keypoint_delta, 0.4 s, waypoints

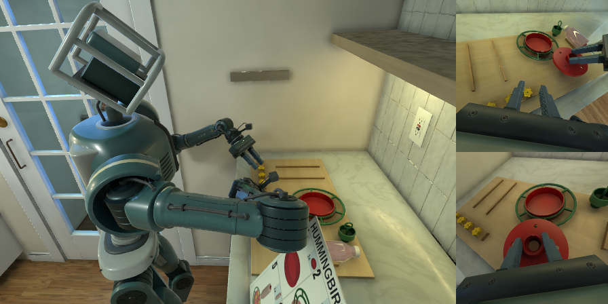R 138 607 678, 61 65 45, 59 0 -81, 40. L 88 573 883, 62 63 -47, -61 1 -79, 31. Base. Camera 687, -3 50 87, 100 6 0

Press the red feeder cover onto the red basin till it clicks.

R597485561548499445506499447 L500500500 B500500500
